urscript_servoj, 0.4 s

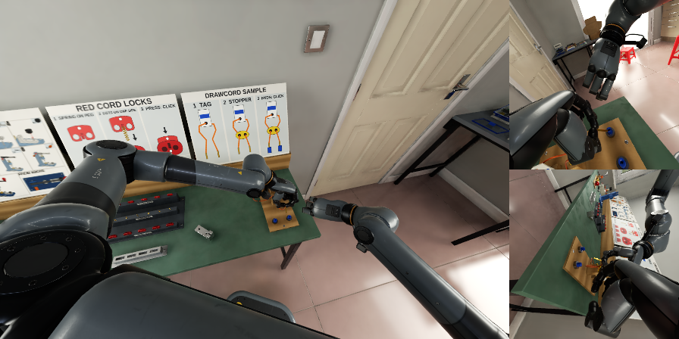R joints 2 52 -31 124 63 -37 -72, 491 -118 874, 61 16 -77, -11 99 11, 6, tips 18 31 108, 25 62 109, 6 44 74, -13 41 66. L joints 58 54 -83 114 67 -33 22, 468 -12 877, -22 -15 -96, -54 84 0, 0, tips 17 -38 108, 24 -49 109, 6 -44 67, -13 -41 60. Torso joints 703. Base. Head 15 49. Camera 125 20 1456, 64 17 -75, 26 -97 0
servoj([0.0278, 0.9044, -0.5489, 2.1679, 1.0929, -0.6531, -1.2515]) # right
rq_move(240) # right
set_thumb([0.018, 0.031, 0.108]) # right
set_index([0.025, 0.062, 0.109]) # right
set_middle([0.006, 0.044, 0.074]) # right
set_ring([-0.013, 0.041, 0.066]) # right
servoj([1.0075, 0.9381, -1.4430, 1.9900, 1.1704, -0.5706, 0.3916]) # left
rq_move(255) # left
set_thumb([0.017, -0.038, 0.108]) # left
set_index([0.024, -0.049, 0.109]) # left
set_middle([0.006, -0.044, 0.067]) # left
set_ring([-0.013, -0.041, 0.060]) # left
set_torso([0.703])
set_base([0.000, 0.000, 0.0000])
set_head([0.2598, 0.8497])

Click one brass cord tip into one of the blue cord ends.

servoj([0.1644, 0.7642, -0.5931, 1.9725, 0.8803, -0.7686, -1.0724]) # right
rq_move(241) # right
set_index([0.025, 0.061, 0.109]) # right
set_middle([0.006, 0.044, 0.075]) # right
servoj([0.9214, 0.8688, -1.4620, 2.0306, 0.6539, -0.6852, 0.5840]) # left
set_thumb([0.018, -0.041, 0.106]) # left
set_index([0.024, -0.046, 0.107]) # left
set_ring([-0.013, -0.042, 0.059]) # left
set_base([0.000, 0.000, 0.0002])
